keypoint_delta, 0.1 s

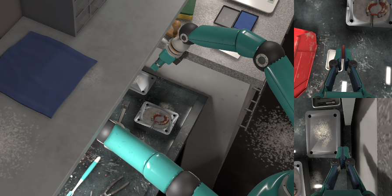R 117 1348 1192, -42 90 15, 45 6 89, 0. L 4 1363 900, 19 83 53, 92 4 -39, 5. Camera 1418, 5 79 61, 100 -6 0

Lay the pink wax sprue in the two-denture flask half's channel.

R500500500 L538494521502500498511501496
